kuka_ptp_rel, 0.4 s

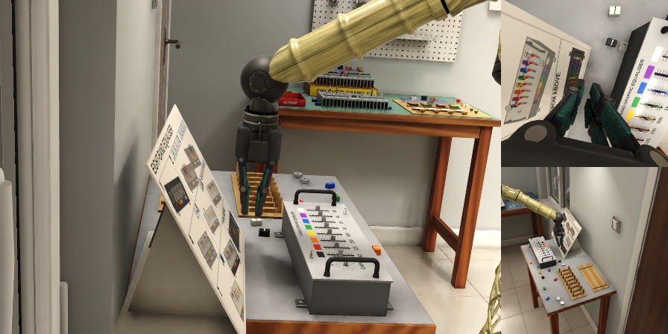R joints 116 -10 -54 99 66 -57 76, 696 -553 100, 1 -2 -100, -51 86 -2, 13. Torso joints 602. Camera 1751 52 517, -83 -48 -28, -52 85 7

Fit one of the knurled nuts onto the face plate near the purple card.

PTP_REL {A1 2.00, A2 -3.38, A3 5.73, A4 -5.33, A5 -5.41, A6 7.47, A7 11.09}
